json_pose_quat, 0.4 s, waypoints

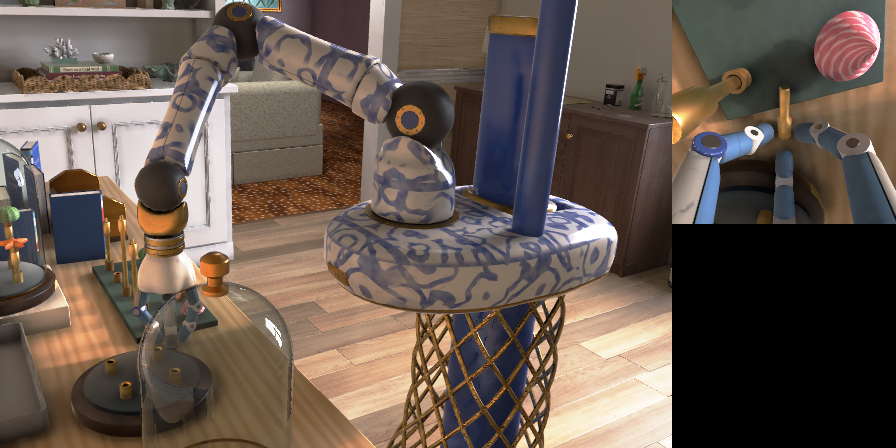R 463 -82 19, -1 1 -100, -71 70 1, 24, tips 0 -20 146, 17 10 147, -17 10 146. Base. Camera 731 856 547, -49 -81 -33, -86 51 4
{"arm": {"position": [0.463, -0.082, 0.019], "rotation": [0.001, 0.386, -0.922, -0.005], "gripper": 0.024, "thumb": [0.000, -0.020, 0.146], "index": [0.017, 0.010, 0.147], "middle": [-0.017, 0.010, 0.146]}, "base": [0.000, 0.000, 0.000]}

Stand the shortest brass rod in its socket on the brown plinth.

{"arm": {"position": [0.462, -0.082, 0.016], "rotation": [0.002, 0.386, -0.923, -0.004], "gripper": 0.016, "thumb": [0.000, -0.016, 0.147], "index": [0.013, 0.007, 0.147], "middle": [-0.014, 0.008, 0.147]}}
